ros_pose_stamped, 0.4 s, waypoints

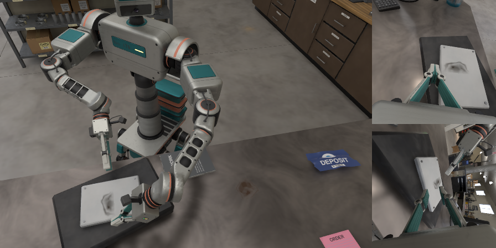R 623 281 128, 63 64 -45, 32 31 90, 34. L 768 452 114, 45 -54 -71, -77 -64 0, 0. Camera 934 797 947, -59 -33 -73, -51 86 3
right_pose: {position: {x: 0.6234, y: 0.2811, z: 0.1276}, orientation: {x: 0.326, y: 0.785, z: 0.489, w: 0.196}}
right_gripper: {position: 0.0337}
left_pose: {position: {x: 0.7678, y: 0.4518, z: 0.1142}, orientation: {x: 0.838, y: -0.389, z: 0.345, w: 0.163}}
left_gripper: {position: 0.0000}

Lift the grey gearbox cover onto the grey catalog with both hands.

right_pose: {position: {x: 0.6283, y: 0.2859, z: 0.1264}, orientation: {x: 0.327, y: 0.782, z: 0.489, w: 0.204}}
left_pose: {position: {x: 0.7733, y: 0.4479, z: 0.1141}, orientation: {x: 0.838, y: -0.390, z: 0.346, w: 0.160}}
left_gripper: {position: 0.0004}
